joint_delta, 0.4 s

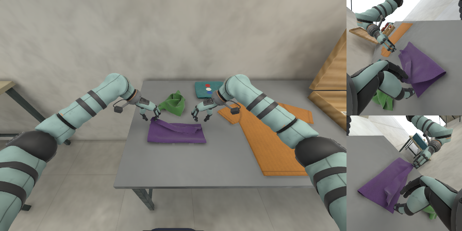R joints 66 43 -39 78 118 -91 -20, 579 -127 66, -1 0 -100, 11 99 0, 26, tips 13 20 104, 18 58 106, 3 59 105. L joints 70 41 -43 76 119 -88 -22, 582 104 67, 0 0 -100, -8 100 0, 26, tips 13 -20 104, 17 -59 105, 3 -59 105. Torso joints 188. Base. Head 0 35. Camera 185 0 506, 69 0 -73, 0 -100 0

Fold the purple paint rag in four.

R499500501499503499497501t500500500i500500500m500501500 L495504500512498503505500t500500500i500500500m500500500 B500500500 E501500
